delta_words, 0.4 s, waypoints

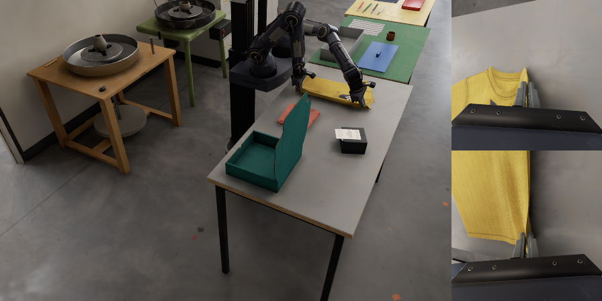R 396 1188 1951, 17 94 29, -48 33 -81, 4. L 715 1187 1759, 45 89 9, -48 32 -81, 3. Base. Camera 1221, -2 65 76, 100 4 0

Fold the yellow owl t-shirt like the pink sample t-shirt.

R left 7 down 10 near 11 tipaway 0 close 4 L left 6 down 10 near 11 tipaway 0 close 2
